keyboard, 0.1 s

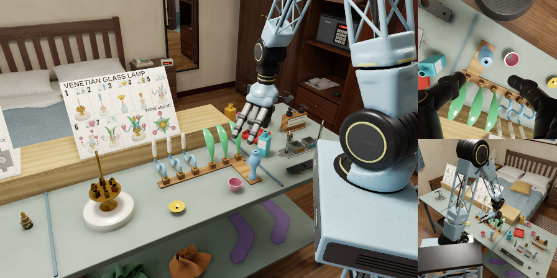R 191 555 953, -3 100 -3, -59 -4 -81, 67, tips 0 -47 176, 30 125 157, 0 44 178, -30 125 157. Base. Camera 1651, 1 54 84, 100 -1 0

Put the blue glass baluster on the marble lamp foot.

> f9
